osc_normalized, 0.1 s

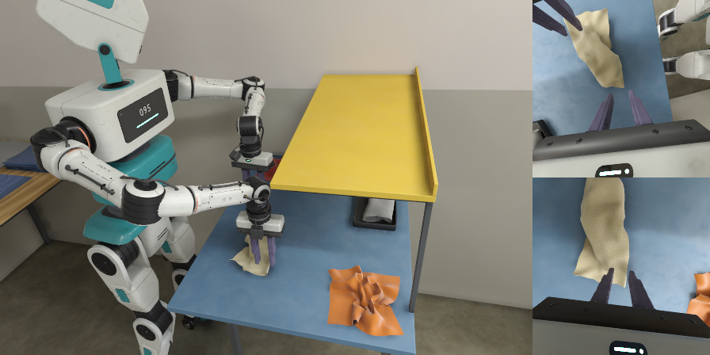R 502 -54 33, -1 3 -100, 99 10 0, 34. L 398 137 117, 0 -4 -100, -100 3 0, 36. Base. Camera 887 -815 841, -36 77 -52, 92 37 -9

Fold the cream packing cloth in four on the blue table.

[0.000, 0.000, 0.000, 0.000, 0.000, 0.000, 0.47, 0.000, 0.000, 0.000, 0.000, 0.000, 0.000, 0.43, 0.000, 0.000, 0.000]
